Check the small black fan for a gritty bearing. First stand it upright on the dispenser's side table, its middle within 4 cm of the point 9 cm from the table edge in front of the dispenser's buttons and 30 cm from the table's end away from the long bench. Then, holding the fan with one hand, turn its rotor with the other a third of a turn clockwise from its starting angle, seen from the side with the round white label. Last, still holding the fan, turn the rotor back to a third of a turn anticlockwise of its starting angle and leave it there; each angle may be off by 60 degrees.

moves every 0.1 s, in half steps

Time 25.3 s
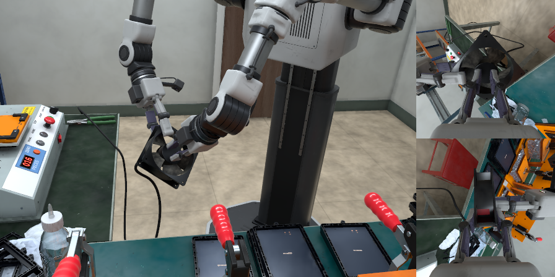C528 R480614467537571440550430448037e478502523 L489619456450570551525568431019e552520466

L500500504442580557500
L500502504448572551500
L500502504458558542500
L500502504474536524500
hold
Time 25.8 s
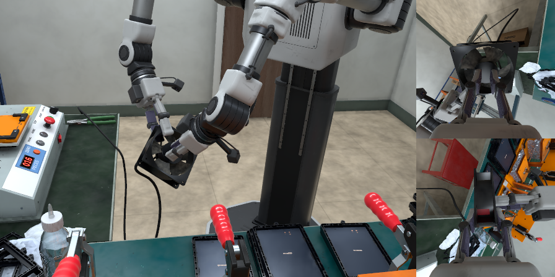C528 R480614468537571440550430448037e478502523 L489619456451571551461535415019e552520466

L500500504497504503500
L500500504499500502500
hold
hold
L506496500
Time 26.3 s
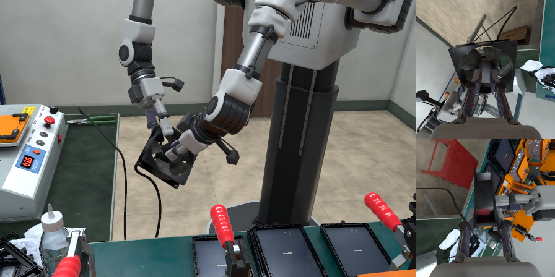C528 R480614468537571440550430448037e478502523 L489619456450570551460533415019e552520466

L512490496498500499540
R498494506498502495500 L526478488500500500540
R492498514498508493500 L541464483500500500540
R481502527502514488500 L560454484500500500540
R471506538505522482500 L575450488500500500536
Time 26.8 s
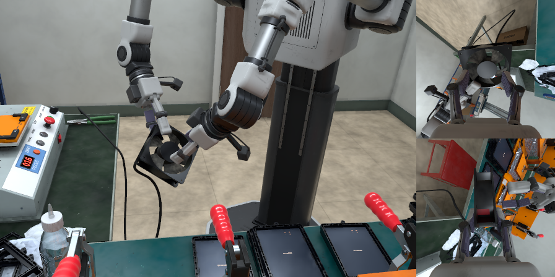C528 R478614470538569439544428446037e474502525 L496613453450571550460533414077e556513464

R460508545508528479500 L585450492
R455510551509530478500 L582454493
R453512555509532476500 L566464495
R452512554507534475500 L544476497
R452512552508534473500 L523488500
